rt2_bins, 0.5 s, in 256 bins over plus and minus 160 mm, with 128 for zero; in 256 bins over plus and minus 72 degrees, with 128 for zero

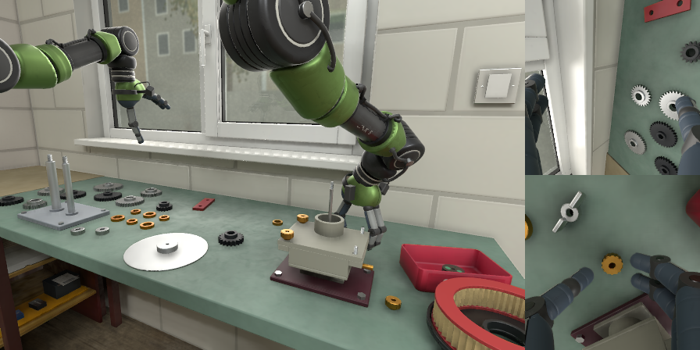R 519 -383 38, 0 0 -100, -51 -86 0, 37, tips 0 -28 146, 12 26 147, -12 26 147. L 563 260 288, 69 1 -72, -72 1 -69, 126, tips 0 75 145, 12 -74 147, -12 -74 147. Base. Camera -121 -441 315, 89 41 -21, 42 -91 2

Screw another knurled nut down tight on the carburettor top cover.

0 129 129 112 128 128 128 213 128 135 128 128 120 128 128 121 128 128 128 128 128 128 128 0 128 128 128 128 128 128 128 128 128 128 128 128
